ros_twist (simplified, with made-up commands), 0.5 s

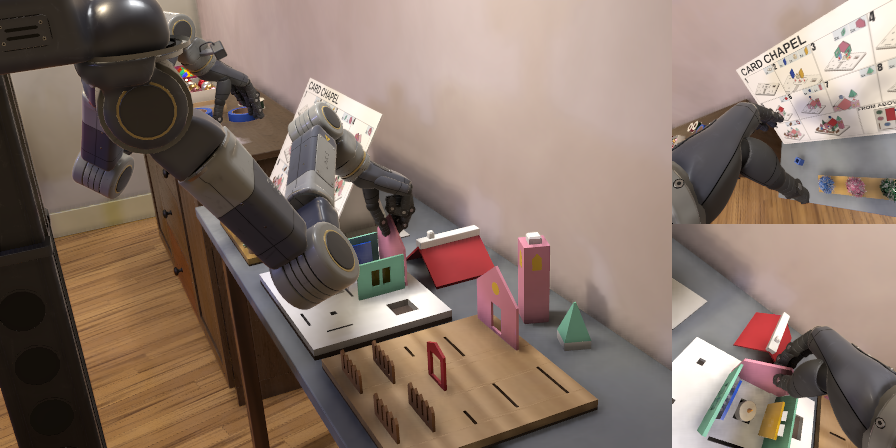R 481 38 98, 4 -1 -100, 100 -2 4, 0, tips 15 39 125, 24 54 125, 7 54 125, -10 43 57, -22 42 52. L 331 470 223, 0 0 -100, -91 -43 0, 96, tips 15 12 123, 21 -106 124, 4 -106 125, -13 -107 122, -28 -104 102. Base. Camera -2 -1113 635, 29 88 -39, 93 -35 -9

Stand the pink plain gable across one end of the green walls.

right_twist: {linear: {x: 0.000, y: 0.000, z: -0.002}, angular: {x: 0.00, y: 0.00, z: 0.00}}
right_gripper: {position: 0.000}
right_thumb: {thumb_x: -0.002, thumb_y: -0.020, thumb_z: 0.006}
right_index: {index_x: 0.002, index_y: 0.005, index_z: 0.002}
right_middle: {middle_x: 0.002, middle_y: 0.011, middle_z: 0.004}
right_ring: {ring_x: 0.000, ring_y: 0.002, ring_z: -0.002}
right_little: {little_x: 0.000, little_y: 0.000, little_z: 0.000}
left_twist: {linear: {x: 0.000, y: 0.000, z: 0.000}, angular: {x: 0.00, y: 0.00, z: 0.00}}
left_gripper: {position: 0.096}
left_thumb: {thumb_x: 0.000, thumb_y: 0.000, thumb_z: 0.000}
left_index: {index_x: 0.000, index_y: 0.000, index_z: 0.000}
left_middle: {middle_x: 0.000, middle_y: 0.000, middle_z: 0.000}
left_ring: {ring_x: 0.000, ring_y: 0.000, ring_z: 0.000}
left_little: {little_x: 0.000, little_y: 0.000, little_z: 0.000}
cmd_vel: {linear: {x: 0.000, y: 0.000}, angular: {z: 0.000}}
